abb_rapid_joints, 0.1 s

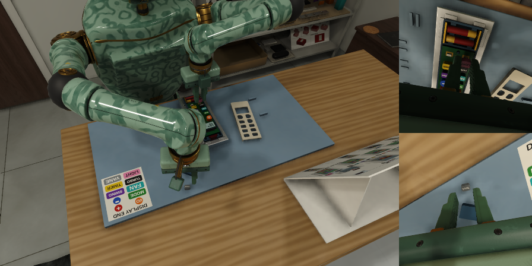R joints 129 8 -105 57 -104 108 -148, 675 -68 864, 0 0 -100, -36 -93 0, 25. L joints 140 31 -98 127 -96 97 -121, 419 89 874, 0 0 -100, 5 100 0, 15. Torso joints 109. Base. Camera 989 -180 1468, -57 27 -78, 42 91 0
T_ROB_R: MoveAbsJ [128.8,8.1,-104.7,56.6,-104.0,108.0,-147.6], vmax, fine, tool0;
T_ROB_R: g_MoveTo 25.5;
T_ROB_L: MoveAbsJ [140.4,31.0,-98.0,126.8,-95.7,97.4,-120.5], vmax, fine, tool0;
T_ROB_L: g_MoveTo 14.7;
Set_torso [108.6];
Set_base [0.0,0.0,0.0];

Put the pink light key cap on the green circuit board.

T_ROB_R: MoveAbsJ [127.7,8.5,-104.6,57.6,-104.3,106.7,-146.3], vmax, fine, tool0;
T_ROB_L: MoveAbsJ [140.1,30.7,-98.4,127.4,-96.5,97.1,-120.2], vmax, fine, tool0;
T_ROB_L: g_MoveTo 5.0;
Set_base [0.0,0.2,0.0];
